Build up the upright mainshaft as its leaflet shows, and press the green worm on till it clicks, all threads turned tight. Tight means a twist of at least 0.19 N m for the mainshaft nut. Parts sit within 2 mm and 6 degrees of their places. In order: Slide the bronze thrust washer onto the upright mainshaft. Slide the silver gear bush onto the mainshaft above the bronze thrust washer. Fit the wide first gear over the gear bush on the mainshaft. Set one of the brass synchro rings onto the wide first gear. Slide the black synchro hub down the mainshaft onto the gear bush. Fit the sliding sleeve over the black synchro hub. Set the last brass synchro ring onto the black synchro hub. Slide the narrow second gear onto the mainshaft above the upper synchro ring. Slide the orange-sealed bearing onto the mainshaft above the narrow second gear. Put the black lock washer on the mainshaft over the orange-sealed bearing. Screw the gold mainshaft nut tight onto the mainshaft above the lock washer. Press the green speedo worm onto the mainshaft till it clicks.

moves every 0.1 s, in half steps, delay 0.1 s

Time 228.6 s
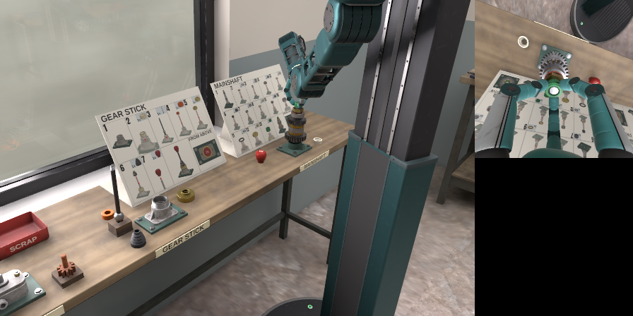C528 R565638626500600500418500443023t500480651i517510652m482510651e559595552

R500520500
R500526500
R498530501
R498530501
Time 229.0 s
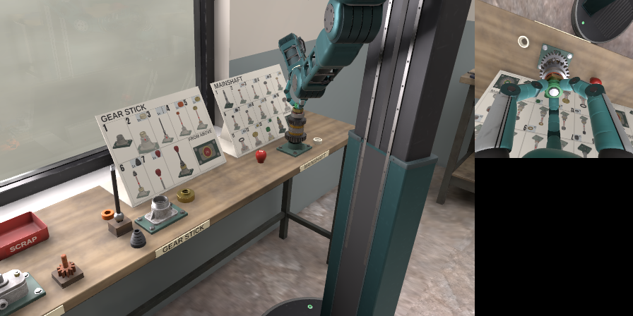C528 R565639626500600502418501443023t500481651i517510651m483510651e559595552

hold
hold
R498518501493500500500
R498508501
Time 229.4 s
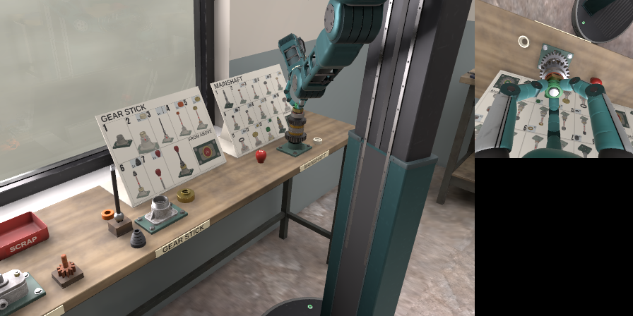C528 R565639626500600501418500443023t500480651i517510651m483510651e559595552

R498500501
R500492500
R500492500
R500492500
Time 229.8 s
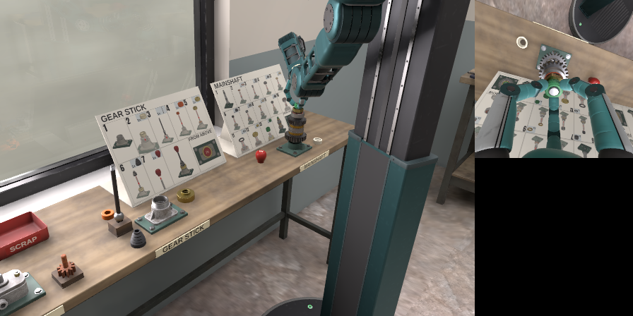C528 R565638626500600498418499443023t500480651i517510652m483510651e559595552

R500492500500500500500
hold
hold
R500494500503500500500t500520489i474485482m526485483
